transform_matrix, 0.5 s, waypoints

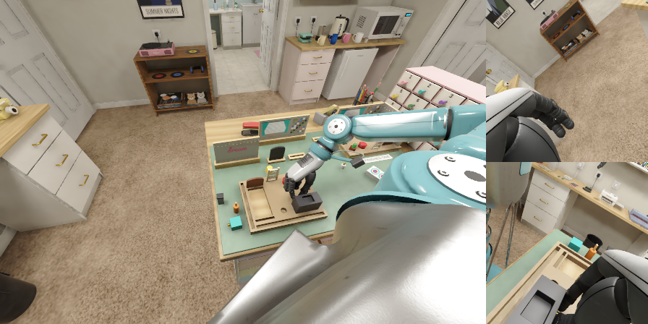R 232 -378 60, -22 12 -97, 49 87 0, 0, tips 15 36 124, 16 58 126, 6 44 74. L 418 299 196, 0 -1 -100, -94 35 -1, 60, tips 15 -9 125, 24 -84 125, 7 -84 125. Base. Head -42 47. Camera 124 -53 532, 50 -46 -73, -67 -74 0
right matrix: -0.844 0.490 -0.220 0.232 0.474 0.872 0.124 -0.378 0.252 0.000 -0.968 0.060; gripper: 0.000; thumb: 0.015 0.036 0.124; index: 0.016 0.058 0.126; middle: 0.006 0.044 0.074
left matrix: -0.348 -0.937 0.004 0.418 -0.937 0.348 -0.009 0.299 0.007 -0.007 -1.000 0.196; gripper: 0.060; thumb: 0.015 -0.009 0.125; index: 0.024 -0.084 0.125; middle: 0.007 -0.084 0.125
base: 0.000 0.000 0.000
head: -0.735 0.822

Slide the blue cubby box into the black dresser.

right matrix: -0.843 0.490 -0.220 0.236 0.474 0.872 0.125 -0.381 0.253 0.001 -0.967 0.067; index: 0.015 0.059 0.126
left matrix: -0.348 -0.937 0.004 0.417 -0.937 0.348 -0.009 0.299 0.007 -0.007 -1.000 0.196; gripper: 0.059; thumb: 0.015 -0.010 0.125; middle: 0.007 -0.083 0.125
base: 0.000 -0.001 0.000
head: -0.747 0.821
